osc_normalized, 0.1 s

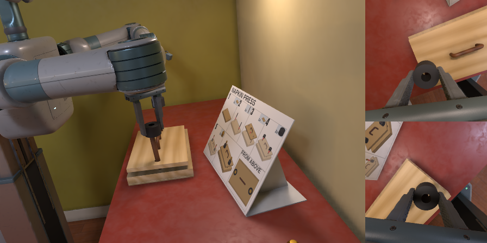R 432 -57 201, -1 0 -100, -85 -53 1, 57. L 438 256 201, -1 0 -100, -21 -98 1, 57. Base. Camera 557 -965 565, -2 93 -36, 99 -3 -14

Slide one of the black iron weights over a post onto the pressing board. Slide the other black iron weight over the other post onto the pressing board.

[-0.009, 0.015, -0.008, 0.000, 0.000, 0.000, 0.27, -0.017, -0.002, -0.008, 0.000, 0.000, 0.000, 0.27, 0.000, 0.000, 0.000]
